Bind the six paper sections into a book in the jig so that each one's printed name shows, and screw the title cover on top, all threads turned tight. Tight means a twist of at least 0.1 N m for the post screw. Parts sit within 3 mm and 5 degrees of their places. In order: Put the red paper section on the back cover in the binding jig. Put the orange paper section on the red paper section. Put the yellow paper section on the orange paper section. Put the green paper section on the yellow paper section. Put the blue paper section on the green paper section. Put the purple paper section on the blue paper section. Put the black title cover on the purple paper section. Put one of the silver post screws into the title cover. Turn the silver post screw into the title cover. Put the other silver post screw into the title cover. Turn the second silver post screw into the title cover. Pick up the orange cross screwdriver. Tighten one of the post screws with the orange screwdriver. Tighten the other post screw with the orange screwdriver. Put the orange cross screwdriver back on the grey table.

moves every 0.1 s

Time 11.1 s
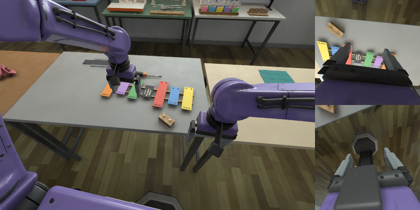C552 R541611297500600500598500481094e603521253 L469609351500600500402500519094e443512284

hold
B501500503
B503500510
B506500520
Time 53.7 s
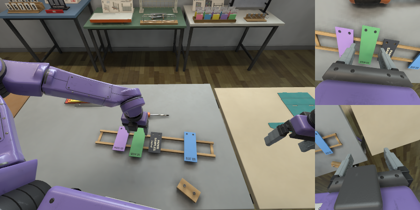C552 R606611294500600500598500481094e635572217 L480644323500600500599501487068e408549306

L503504498
hold
L500501500
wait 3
L499502500
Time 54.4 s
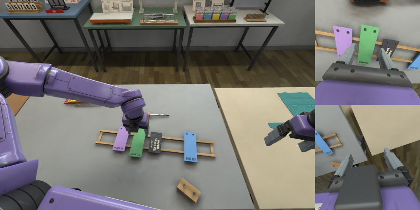C552 R606611294500600500598500481094e635572217 L480645323500600500599500488068e409549307

L499505501
L499512501
L499518501
L499523501
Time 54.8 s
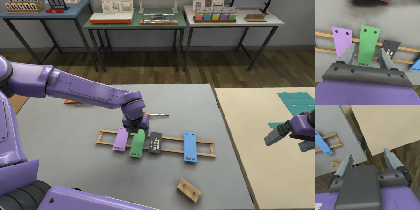C552 R606611294500600500598500481094e635572217 L480648323500600500599500487068e409551308

L500524500
L500519501
L500512500
L500506500
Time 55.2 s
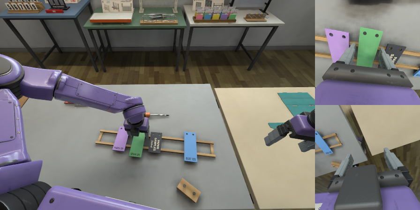C552 R606611294500600500598500481094e635572217 L480655323500600500599500488068e411554310

L500502499500500500479
hold
L500500500
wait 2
L500497500
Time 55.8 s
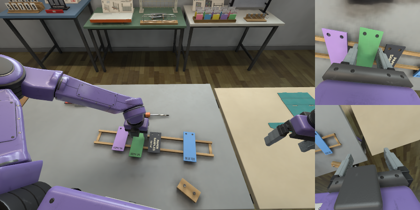C552 R606611294500600500598500481094e635572217 L480655323500600500599500488054e411554310

L499492500500500500490
L497483502500501500500
L492476506500504500500
L480472515500510500500
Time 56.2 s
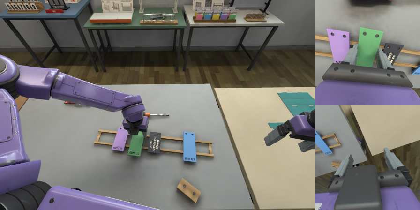C552 R606611294500600500598500481094e635572217 L479651324500600500599500486054e409552308

L466474526500518500500
L450482538500526500500
L438490547499532500500
L431497553499536501500
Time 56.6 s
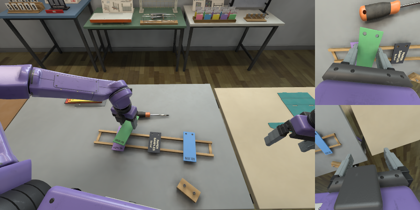C552 R606611294500600500598500481094e635572217 L465644335501600500592499462054e399550301

L427499555500538501500
L427500556501539501500
L426500556501539501500
L426500556500539501500
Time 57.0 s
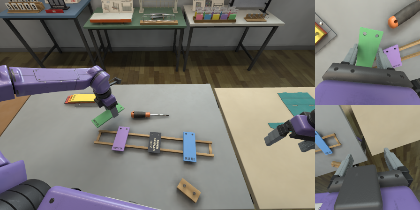C552 R606611294500600500598500481094e635572217 L442644353500600500568499426054e392553295

L426501556500539501500
L427501556500538500500
L428502554501537500500
L435503549501534500500
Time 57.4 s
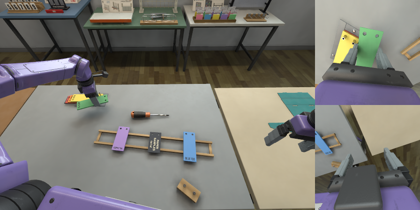C552 R606611294500600500598500481094e635572217 L418644371501600499530499405054e393556298

L446504541501529501500
L463505529501521501500
L478504518501513501500
L490502509
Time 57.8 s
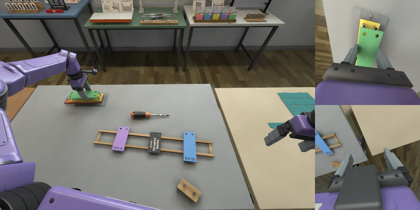C552 R606611294500600500598500481094e635572217 L403646382500600499503499400054e398562303

hold
L499500501
hold
hold
hold
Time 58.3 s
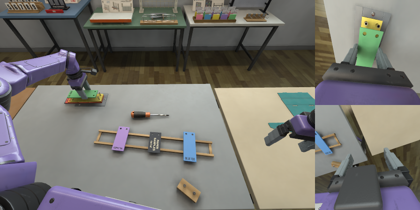C552 R606611294500600500598500481094e635572217 L402646383500600500501500400054e398562304

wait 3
L502500500
L505500500
L510501500
L513501500
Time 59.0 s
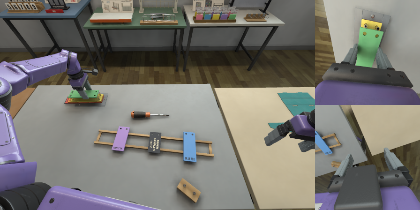C552 R606611294500600500598500481094e635572217 L403646383500600500501500400054e399562304

L513502500
L510502500
L506502500
L502502500
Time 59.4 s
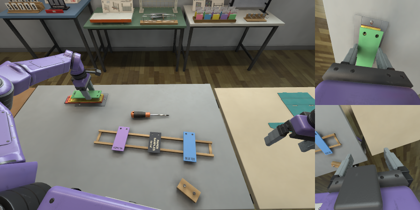C552 R606611294500600500598500481094e635572217 L407647383500600500501500400054e399562305

L500503500
L500503500
L500503500
L500502500
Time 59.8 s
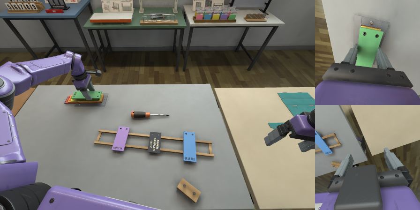C552 R606611294500600500598500481094e635572217 L407648383500600500501500400054e400562305

hold
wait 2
L500502500
L500505500
L500509500
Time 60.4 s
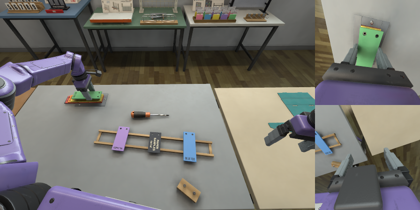C552 R606611294500600500598500481094e635572217 L407649383500600500501500400054e400563305

L501511500
L501510500
L501508500
hold
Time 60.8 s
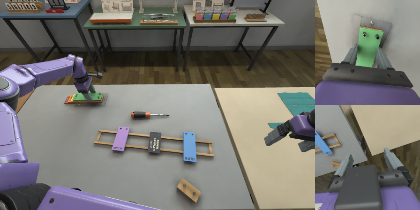C552 R606611294500600500598500481094e635572217 L407652383500600500501500400054e400565306

L500502500500500500514
hold
hold
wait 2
L500497500
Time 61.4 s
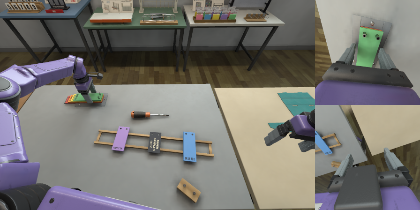C552 R606611294500600500598500481094e635572217 L407653383500600500501500400068e401565306

L500493500
L500484499
L501477499
L505474497500498500500
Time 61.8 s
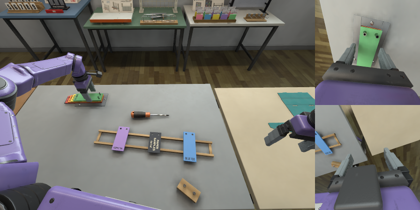C552 R606611294500600500598500481094e635572217 L407649383500600500501500400068e400563305

L510476495500497500500
L520483489500493500500
L531491483500490500500
L544496476500486500500
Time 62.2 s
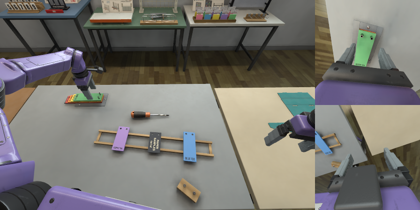C552 R606611294500600500598500481094e635572217 L413642380500600500508500400068e398558303

L556499471500483500500
L566500465500480500500
L572500462500478500500
L575500460499477499500e512485504
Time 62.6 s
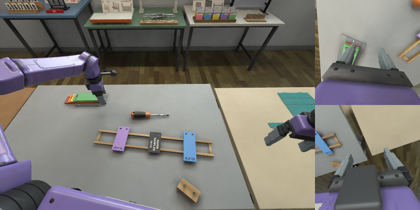C552 R606611294500600500598500481094e635572217 L433642370499600500528501404068e398554301

L576500460499476499500
L576500459499476499500
L577500459500476500500
L577500459500476500500
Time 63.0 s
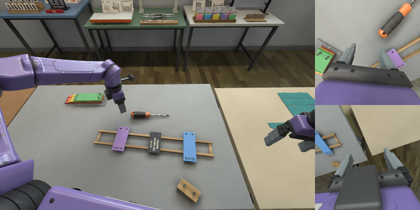C552 R606611294500600500598500481094e635572217 L458642356499600500553500415068e404549304

L577500459500476500500
L577500459500476499500
L577500459500476499500
L577500460500476499500
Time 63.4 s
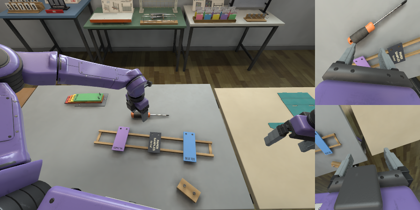C552 R606611294500600500598500481094e635572217 L483642343499600500574501433068e417547310

L577500460500476499500
L577500460500475499500
L577500460500475499500
L576500460500476499500e564504504
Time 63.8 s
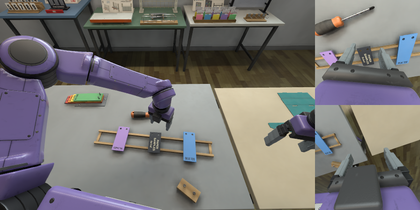C552 R606611294500600500598500481094e635572217 L508642330499600500590501456068e436547314

L573500462500477499500e564506500
L566500465500480499500e559506496
L558501470500482499500
L545502477500486499500
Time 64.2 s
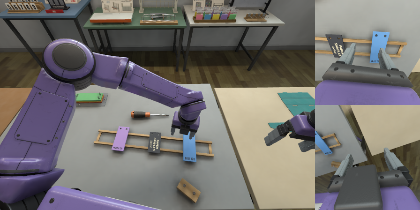C552 R605611294500600500598500481094e635572217 L528642319499600500597501476068e456549314

L533505483500490499500
L520506490500494499500
L511507495
L504506498
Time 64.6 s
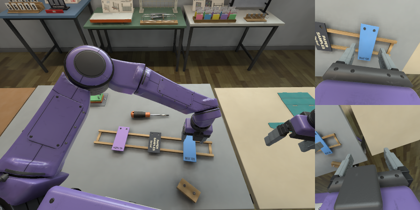C552 R605611294500600500598500481094e635572217 L539644313499600500599501487068e464551312

L501504500
hold
hold
L500500500500499500500
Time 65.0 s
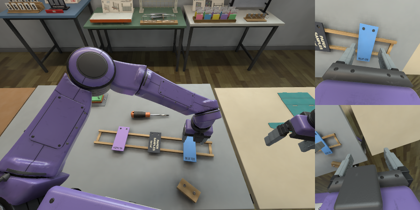C552 R606611294500600500598500481094e635572217 L540645313500600500599500488068e465552313

hold
hold
hold
L499502501
L498505502
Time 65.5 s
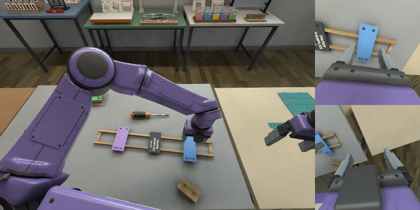C552 R606611294500600500598500481094e635572217 L540645313500600500599500488068e465552313

L496512502
L496518502
L497522502
L498523501
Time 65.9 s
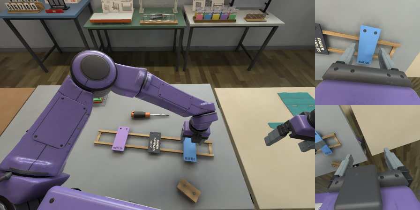C552 R606611294500600500598500481094e635572217 L539650314500600500599500488068e465555313

L499518501
L499513500
hold
L500503500500499500479
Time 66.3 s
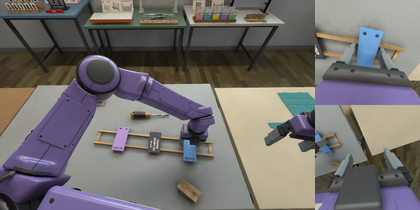C552 R606611294500600500598500481094e635572217 L538655314500600500599500488068e466558314

hold
L500500500
hold
hold
L500497500
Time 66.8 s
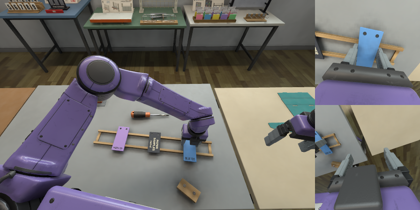C552 R606611294500600500598500481094e635572217 L538655314500600500599500489054e466558314

L499492500500500500490
L498483500500501500500
L496476502
L489472506500504500500
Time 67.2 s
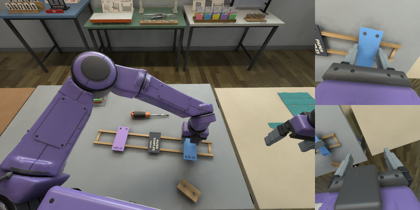C552 R606611294500600500598500481094e635572217 L538650314500600500599500488054e464555314

L480474510500506500500
L466482517500510500500
L453490524499514500500e457486504
L439496531499518500500
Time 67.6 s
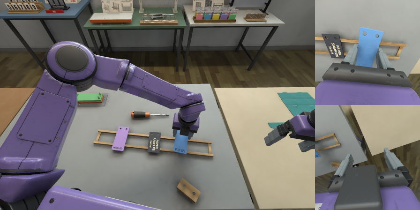C552 R606611294500600500598500481094e635572217 L526644320500600500597500476054e454550315

L429499536499522500500
L422500538500523501500
L419500540500524501500
L418500541500525501500
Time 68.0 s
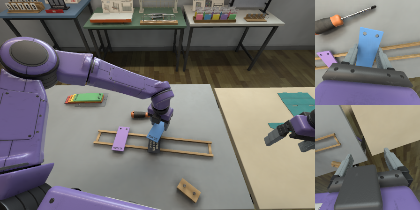C552 R606611294500600500598500481094e635572217 L501644333500600500588500452054e433548314

L418500541500525501500
L418500541500525500500
L417500541500525500500
L417500542500525501500
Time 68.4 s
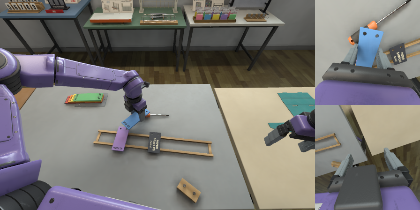C552 R606611294500600500598500481094e635572217 L474644346501600499570499429054e413549309

L417500542500525501500
L417500542501525501500
L417500542501525501500
L417500542501525501500
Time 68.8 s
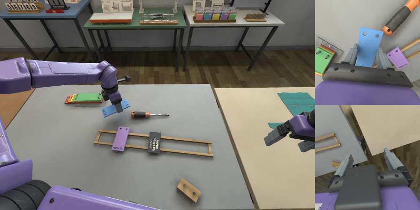C552 R606611294500600500598500481094e635572217 L447644360501600500547500412054e400552302

L417500542500525501500
L418500541500524501500
L420500540500524501500
L427500537500522501500
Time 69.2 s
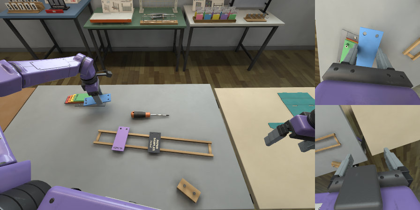C552 R606611294500600500598500481094e635572217 L421644373500600499521499402054e396556300

L435501533500519501500
L449503526501515501500
L462504520501511501500
L477504513501507500500
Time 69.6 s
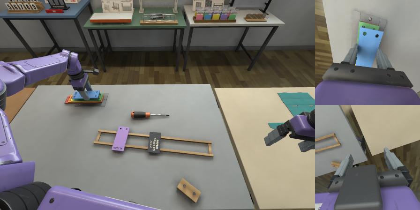C552 R606611294500600500598500481094e635572217 L404645382500600499504499400054e397561303

L487503508500504500500
hold
hold
hold
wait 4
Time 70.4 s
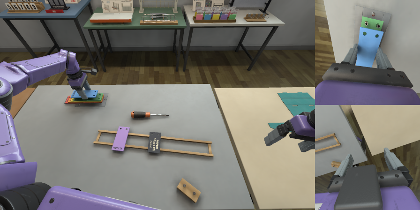C552 R606611294500600500598500481094e635572217 L402646383500600499501499400054e399562304

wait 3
L502500500
L505500500
L510501500
L513501500
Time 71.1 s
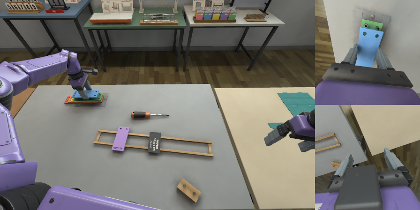C552 R606611294500600500598500481094e635572217 L404646383500600499502499400054e399562305

L513502500
L510502500
hold
L502502500
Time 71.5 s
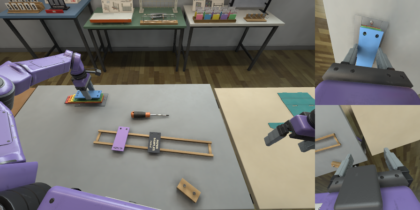C552 R606611294500600500598500481094e635572217 L407647383500600499501499400054e400562305

L500503500
L500504500
hold
L500502499
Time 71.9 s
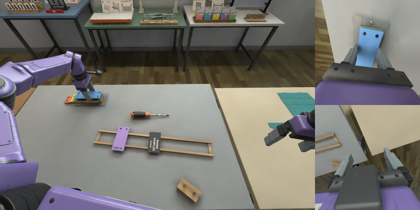C552 R606611294500600500598500481094e635572217 L407648383500600499501499400054e400563305

L500501499
hold
hold
L500503500
L500506500
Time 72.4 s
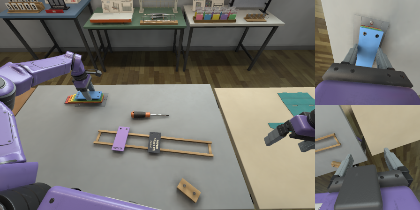C552 R606611294500600500598500481094e635572217 L407648383500600499502499400054e400563305

L501508500
L501508500
L501506500
L500503500501499500514
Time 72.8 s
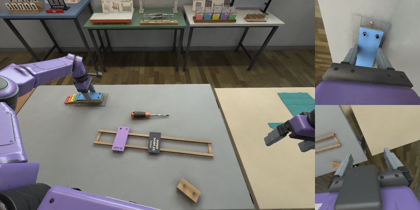C552 R606611294500600500598500481094e635572217 L407651383500600499502499400054e400564306

L500501500
hold
hold
hold
L500497500
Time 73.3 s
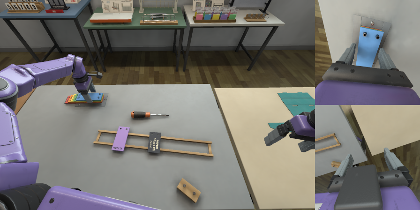C552 R606611294500600500598500481094e635572217 L407651383500600500502500400068e400564306

L500493500
L501486499
L503481497500499500500
L510478489500493500500
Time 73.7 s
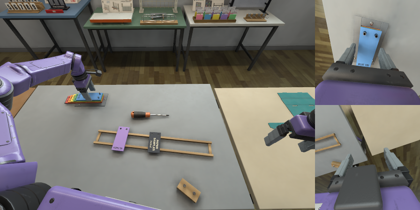C552 R606611294500600500598500481094e635572217 L408647382500600500503500400068e399562305

L519479477499485500500
L533485460499474500500e482477478
L545491446500465500500
L553497436500458500500
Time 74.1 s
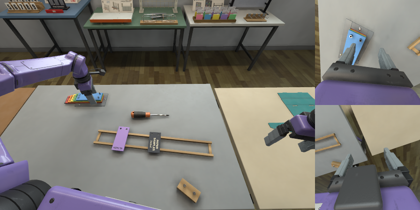C552 R606611294500600500598500481094e635572217 L419642370500600500532500405068e394555298

L558499432500455500500
L559500430499454500500
L560500430499454500500
L559500429499453499500
